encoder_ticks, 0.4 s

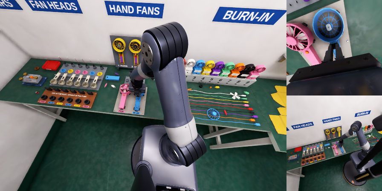R joints -36 45 98 0 37 36, 394 245 61, 0 0 -100, 0 -100 0, 11. Torso joints 535. Base. Camera 7 162 743, 49 6 -87, 11 -99 0
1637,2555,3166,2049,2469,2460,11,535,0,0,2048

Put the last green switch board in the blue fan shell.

1639,2566,3168,2049,2456,2459,8,535,0,0,2048
